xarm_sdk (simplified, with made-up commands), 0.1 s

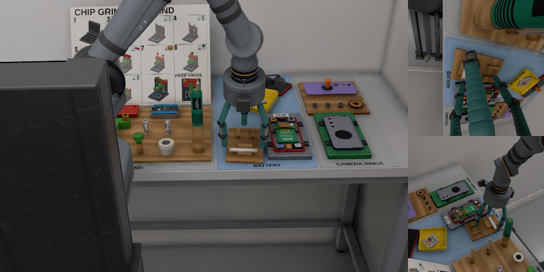R 349 -353 846, 18 -2 -98, 57 82 8, 95. Base. Camera -729 -266 1568, 83 1 -55, 0 -100 -2
arm.set_servo_cartesian([349.5, -353.1, 845.9, 175.1, 9.3, 144.2])
arm.set_gripper_position(632)
base.move(0.0, 0.0, 0.0)

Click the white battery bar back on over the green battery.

arm.set_servo_cartesian([349.5, -353.5, 844.5, 175.1, 9.1, 144.2])
base.move(0.0, -0.1, 0.0)
